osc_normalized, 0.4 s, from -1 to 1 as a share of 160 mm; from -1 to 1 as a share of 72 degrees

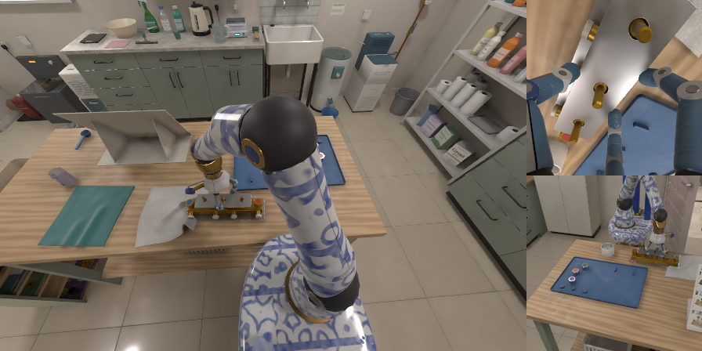R 380 275 961, 0 -1 -100, 100 -5 0, 67, tips 0 -49 146, 32 20 146, -33 20 146. Base. Head -4 54. Camera 13 146 1588, 59 -4 -81, -7 -100 0

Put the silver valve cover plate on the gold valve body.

[0.000, 0.001, -0.022, 0.000, 0.000, 0.000, 0.05, 0.000, -0.089, 0.012, 0.018, 0.055, 0.007, -0.017, 0.053, 0.007, 0.000, 0.000, 0.000, 0.000, 0.000]
